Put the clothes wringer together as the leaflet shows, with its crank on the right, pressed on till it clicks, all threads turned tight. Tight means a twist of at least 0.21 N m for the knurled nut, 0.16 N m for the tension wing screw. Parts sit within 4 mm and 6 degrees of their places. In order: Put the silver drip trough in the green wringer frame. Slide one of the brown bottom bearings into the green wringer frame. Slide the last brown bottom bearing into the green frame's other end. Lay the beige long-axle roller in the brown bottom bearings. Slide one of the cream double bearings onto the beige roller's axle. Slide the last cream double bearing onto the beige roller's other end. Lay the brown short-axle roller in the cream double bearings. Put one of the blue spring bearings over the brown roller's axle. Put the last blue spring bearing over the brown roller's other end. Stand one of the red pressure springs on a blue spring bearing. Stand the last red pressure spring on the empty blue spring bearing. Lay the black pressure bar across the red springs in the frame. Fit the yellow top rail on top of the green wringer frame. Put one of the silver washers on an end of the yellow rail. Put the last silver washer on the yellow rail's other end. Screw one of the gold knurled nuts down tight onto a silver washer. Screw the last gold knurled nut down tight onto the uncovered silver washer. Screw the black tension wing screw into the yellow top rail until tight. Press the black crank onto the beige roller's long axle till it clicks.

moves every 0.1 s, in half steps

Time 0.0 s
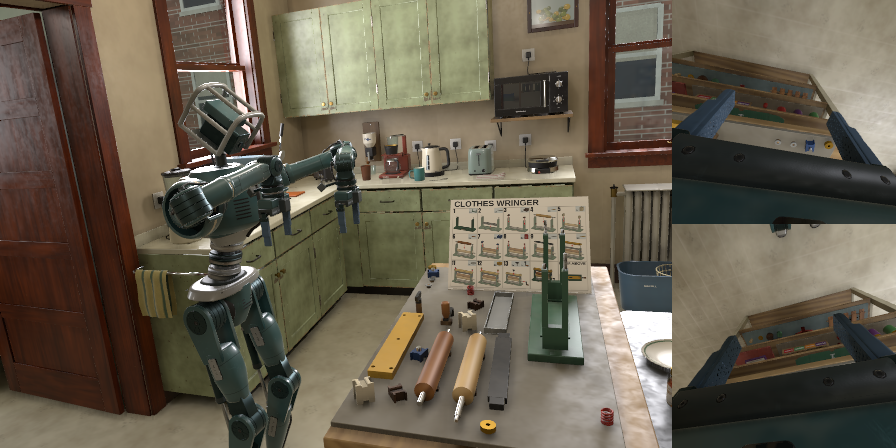C513 R447598637500600501539500592110e404555576 L499607688499600500539500592110e500552764

R500500500500500500462
R503500480500504500500 L508482508499492498500
R507500446500512500500 L520454521497480497500
R506500421500532500500 L533434535493462494500
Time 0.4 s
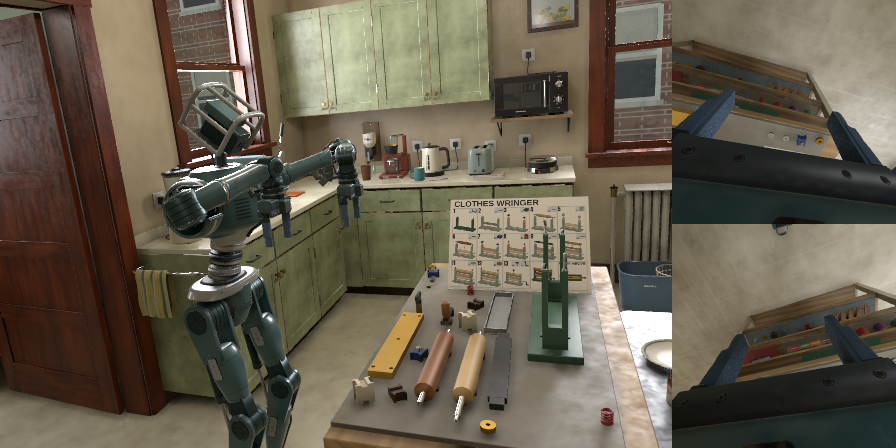C513 R448598630500600501546500589087e400557575 L502600691501600498529501596110e499551766

R509500412500554500500 L543430543490442491500
R509500420500568500500 L547438546486432490500
R508500432498574500500 L545450546484430490500
R507502444498574500500e470500497 L541462543481430491500e477488552
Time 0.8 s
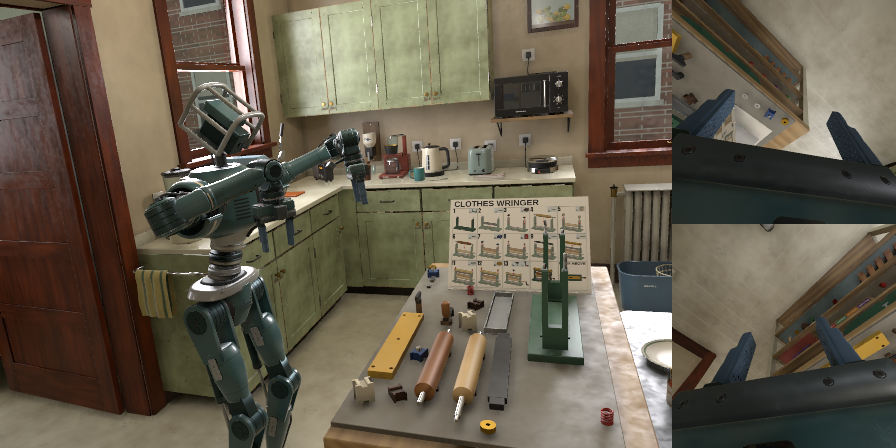C513 R450598613500600501584500555072e389560572 L512588701511599491479512597110e495547778

R506506448500574500500 L540468538481430495500e479492546
R506516448500574500500 L540470538478430497500e479498544
R506530448498574500500 L540470538476430496500e479502544
R505550452498566500500 L538470538474432498500e480506540
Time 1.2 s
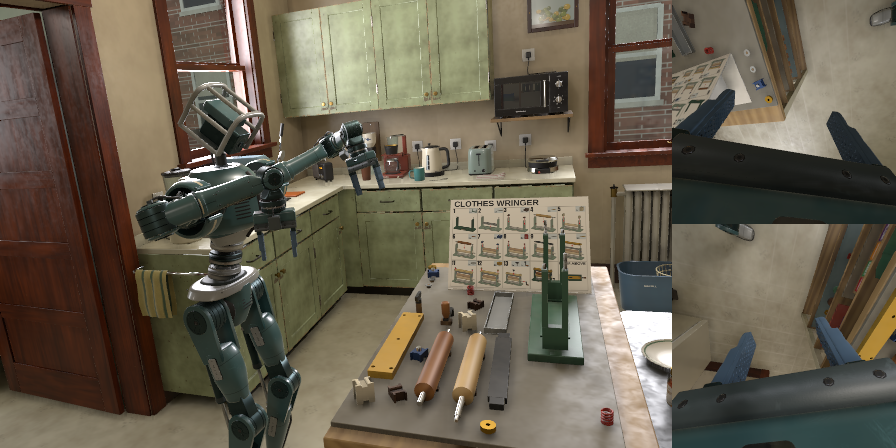C513 R451603602500600500600500502072e384561571 L521581710521596482434527570110e490546789

R506570458500554500500 L538468538473432500500e478504540
R505568468500540500500 L540468538471434501500
R503550480500524500500 L540470538469434503500
R500526492500512498500 L540470540468434505500
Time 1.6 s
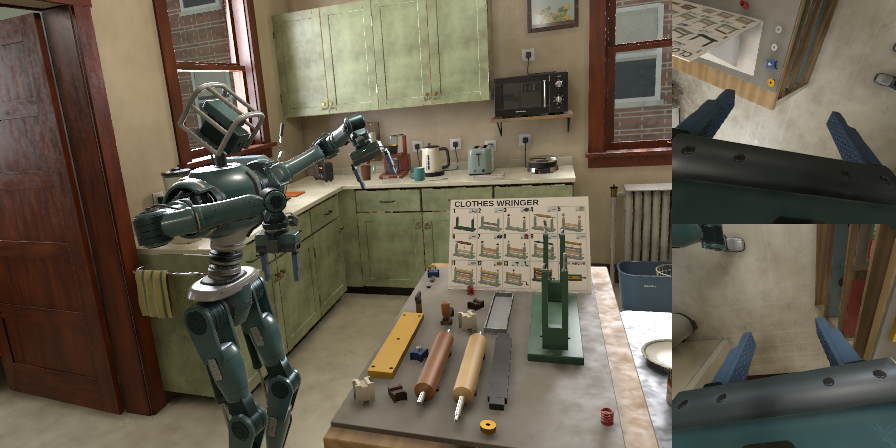C513 R451616595499600501597501476072e381566571 L530574718531592475409536521110e485548797

R500508498 L540468540468436505500
R500500500498500500500 L540468538466436506500
R500500500 L540470540463438508500
L541476543461440509500
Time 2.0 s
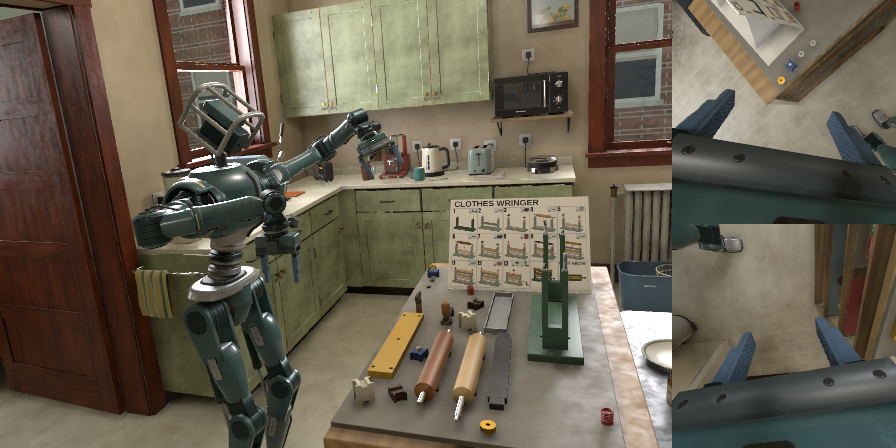C513 R451616595500600500597500475072e380566571 L538567727540586468410530467110e481551803

L543482545459440509500
L548494548458442511500e479518528
L553508554460446511500e477520529
L546516548467458509500
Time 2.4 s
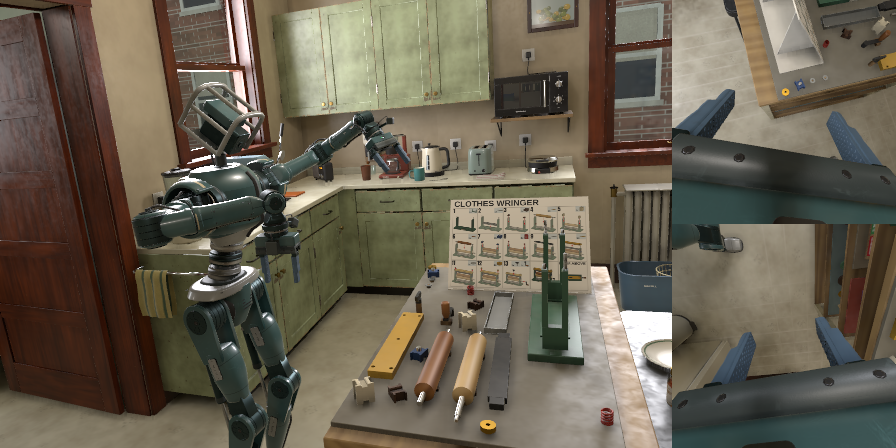C513 R451616595500600500597500475072e380566571 L548567736548579462429510430110e477555809

L531518534478474505500
L516512518489488504500
L507504506498496501500
hold
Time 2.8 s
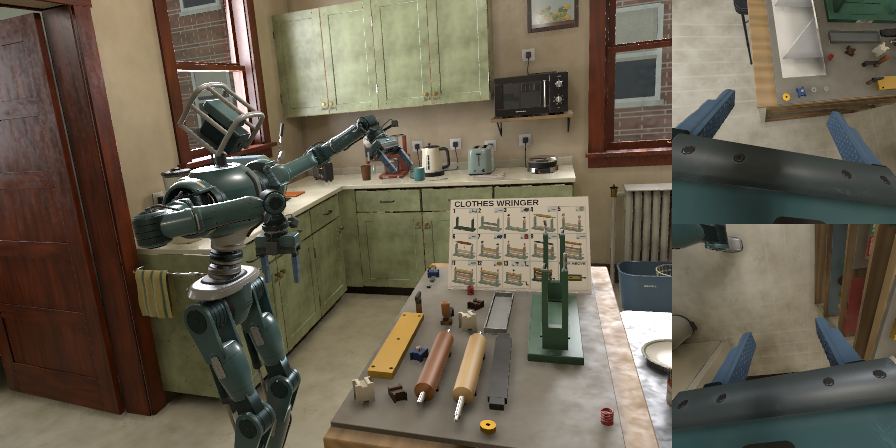C513 R451616595500600500597500475072e380566571 L552569741550577460438500421110e475558811

hold
hold
B502499503
B506495511
B512490522
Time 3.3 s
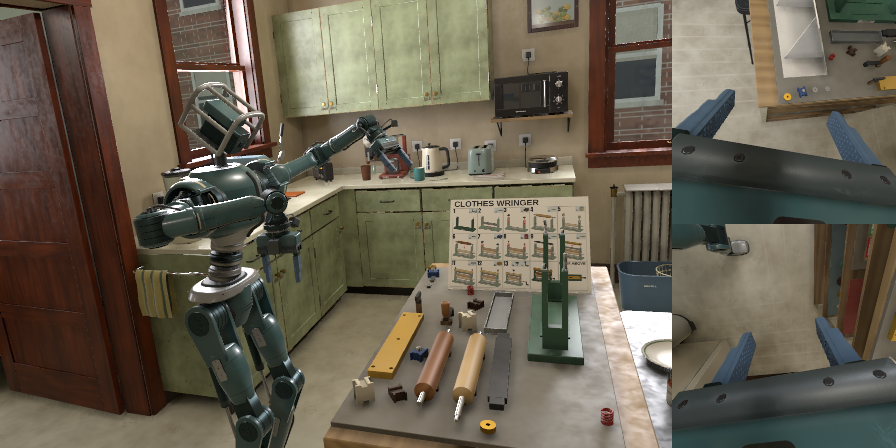C513 R453616595500600500597500476072e383566570 L552569743551577461439500421110e475557811

B518485533
B524481544
B530478553
L502502500 B534475560
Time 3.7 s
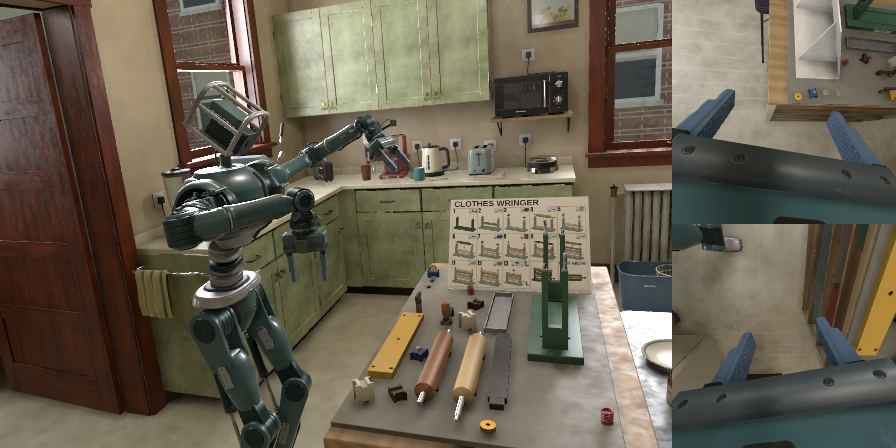C513 R473616593500600500599500489072e407566559 L553569752556577468450500414110e467557810

B538472566
B541470572
B543469576
B544468577
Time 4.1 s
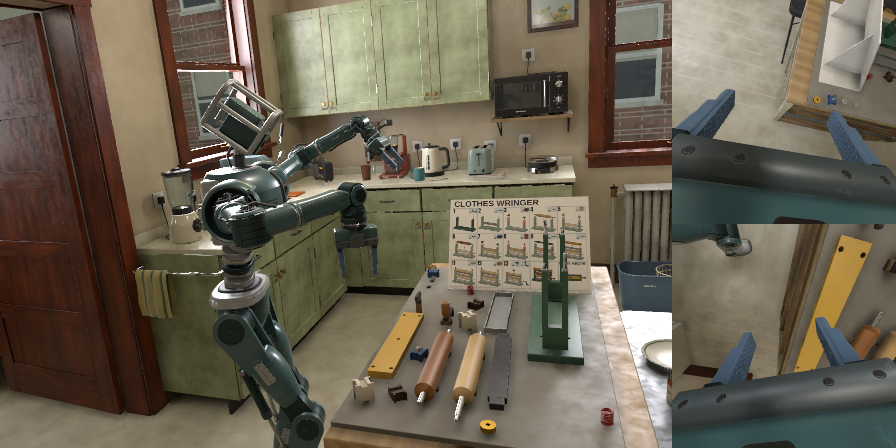C513 R503616594500600500600500507072e450566547 L552569765561577479467500406110e455558806

B544468577
B543469576
B542470574
B539472569
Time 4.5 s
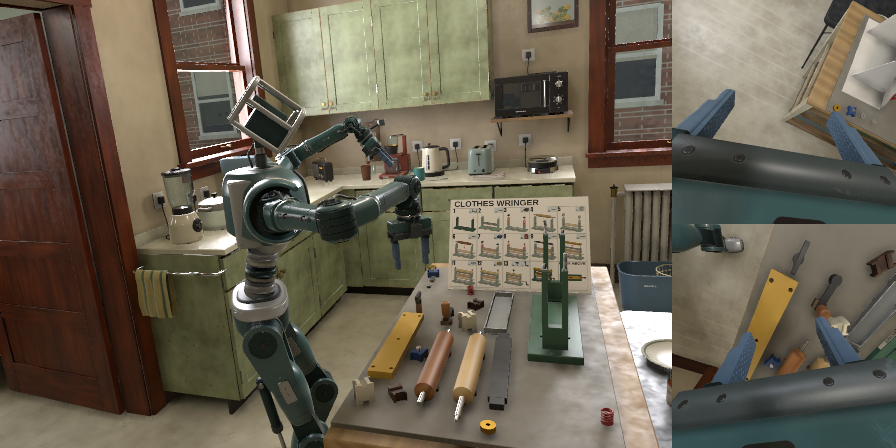C513 R544616605500600500594500533072e498566546 L546569783564577495492500400110e443558798

B535474563
B531477555
B526480546
B520484537
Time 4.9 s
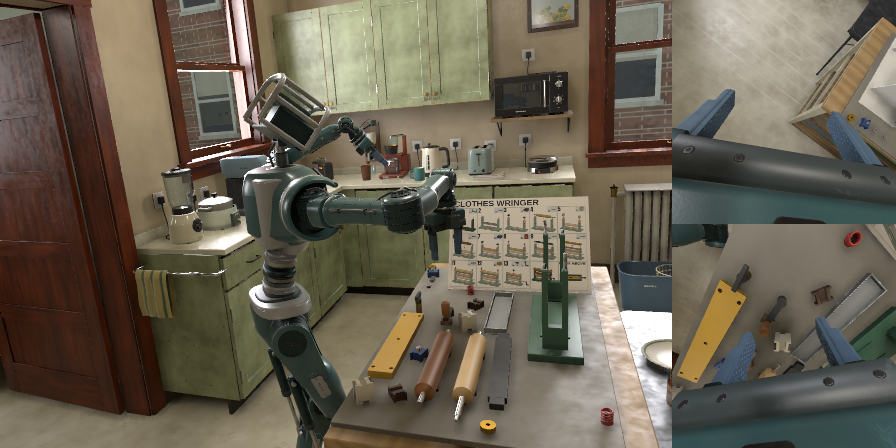C513 R568617619500600500587500549072e534566552 L540569794564577506510500400110e436558791

B514489527
B509494516
hold
hold
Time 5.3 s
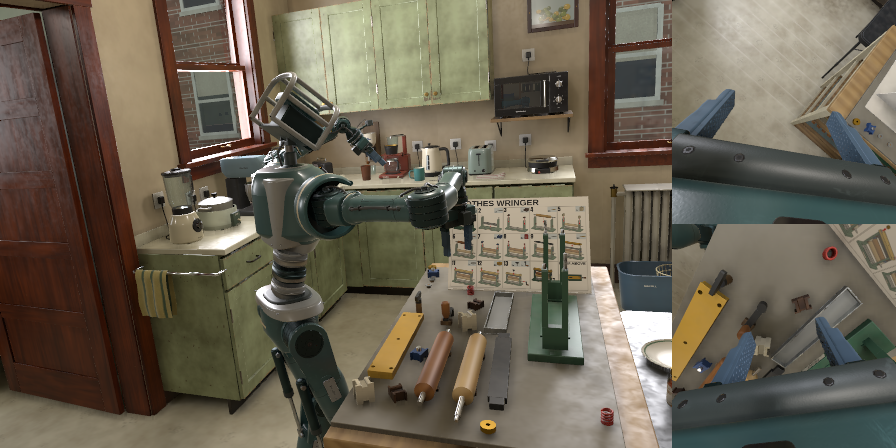C513 R575617624500600500584500554072e545566555 L537569797563577510515500401110e433558789

hold
hold
hold
R529500482500512500500
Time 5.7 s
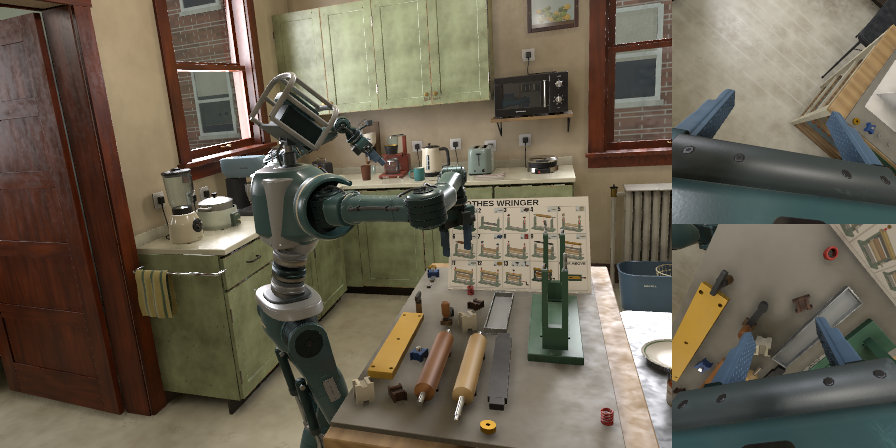C513 R575616624500600500584500554072e544566555 L537569797563577510515500401110e433558789

R554500462500528500500
R562500457500550500500
R557502460500568500500
R551504467500574500500
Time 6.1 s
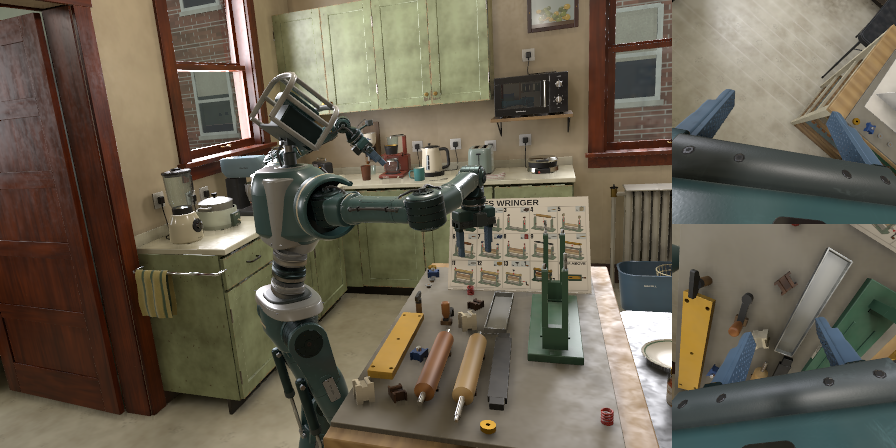C513 R587617615499600500598501521072e544567554 L537569797563577510515500401110e433558789

R544512469500574498500
R541534473500568498500
R537554474500556500500
R527552482500536500500
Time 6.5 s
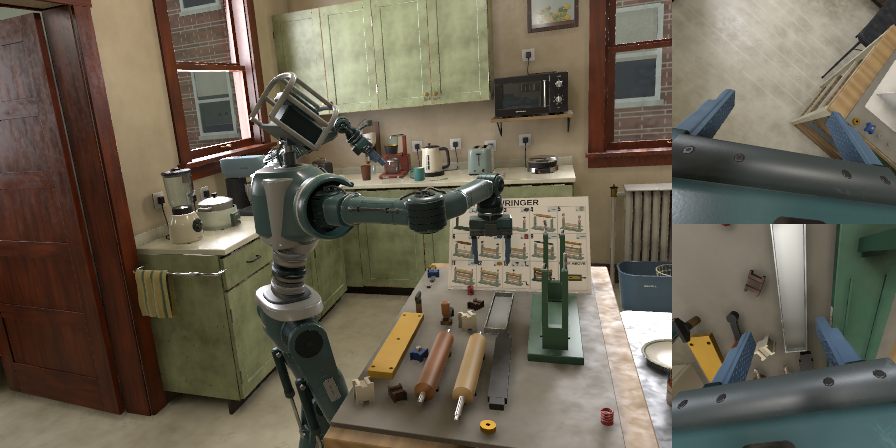C513 R595622610500600500597500475072e544569555 L537569797563577510515500401110e433558789

R514540491500518500500
R505520497
hold
hold
